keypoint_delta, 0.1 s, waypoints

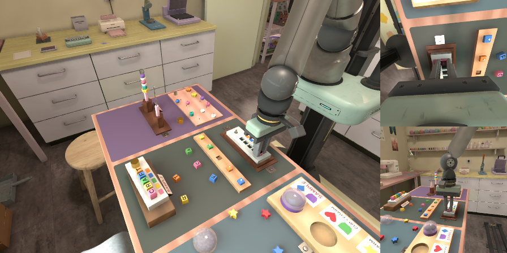R 198 457 421, 0 100 0, -87 0 -49, 15. Camera 495, -1 65 76, 100 2 0

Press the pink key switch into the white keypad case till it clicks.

R500513500488500494512500507
